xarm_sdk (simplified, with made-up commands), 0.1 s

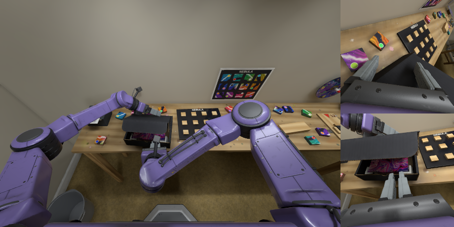R 408 67 124, 81 6 -58, 8 -100 1, 12. L 637 94 89, 20 -72 -66, -66 -60 45, 90. Base. Head 0 50. Camera 127 1 680, 64 0 -77, 0 -100 0
right.set_servo_cartesian([408.2, 66.6, 124.3, 179.4, -54.2, 5.0])
right.set_gripper_position(112)
left.set_servo_cartesian([636.6, 93.7, 88.5, 145.8, -36.5, -26.0])
left.set_gripper_position(816)
base.move(0.0, 0.0, 0.0)
head.move(-0.1, 50.0)

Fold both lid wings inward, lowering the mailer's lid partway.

right.set_servo_cartesian([417.5, 92.8, 146.4, 180.2, -46.7, 10.4])
right.set_gripper_position(85)
left.set_servo_cartesian([636.7, 92.8, 85.0, 146.1, -36.6, -26.2])
